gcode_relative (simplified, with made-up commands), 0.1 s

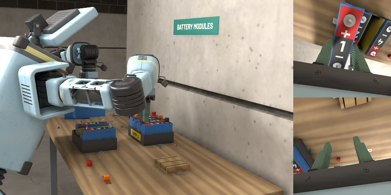R 368 -388 196, -1 0 -100, -30 -95 0, 48. L 377 8 219, 0 1 -100, -22 -98 -1, 40. Base. Camera -476 -1334 495, 66 73 -17, 74 -67 3

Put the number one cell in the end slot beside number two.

T2 G91 G1 X0.0 Y-0.3 Z-5.2 A0.0 B0.1 C-1.1 S29.8
